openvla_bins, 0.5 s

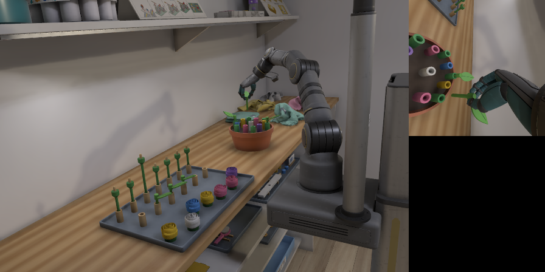R 196 -181 1561, 0 74 67, -97 15 -17, 8, tips 13 28 104, 20 49 105, 6 47 106. Base. Camera 524, -8 -95 -30

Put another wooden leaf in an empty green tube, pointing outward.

133 139 135 128 124 126 0 127 127 129 129 129 129 128 128 128 128 128 128
